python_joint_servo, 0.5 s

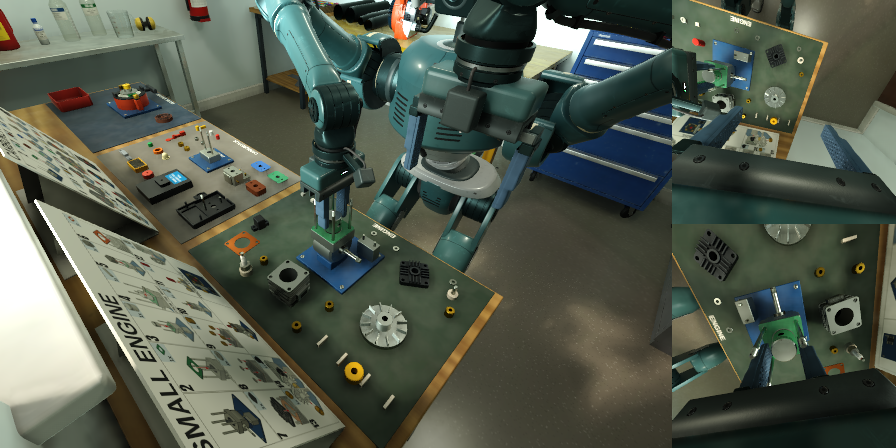R joints 126 7 -121 90 -51 69 158, 439 5 129, 0 0 -100, 100 -4 0, 38. L joints 143 36 -119 89 -49 98 -136, 436 202 305, 0 0 -100, 0 100 0, 110. Torso joints 264. Base. Camera 791 319 528, -56 -49 -67, -67 74 2
right.servo_j([2.207, 0.115, -2.115, 1.565, -0.885, 1.206, 2.749])
right.gripper.move(0.038)
left.servo_j([2.500, 0.629, -2.079, 1.545, -0.862, 1.709, -2.370])
left.gripper.move(0.110)
torso.move(0.264)
base.move(0.000, 0.000, 0.000)

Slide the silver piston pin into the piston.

right.servo_j([2.230, 0.121, -2.096, 1.549, -0.865, 1.244, 2.738])
right.gripper.move(0.042)
left.servo_j([2.506, 0.681, -2.090, 1.626, -0.872, 1.666, -2.304])
left.gripper.move(0.070)
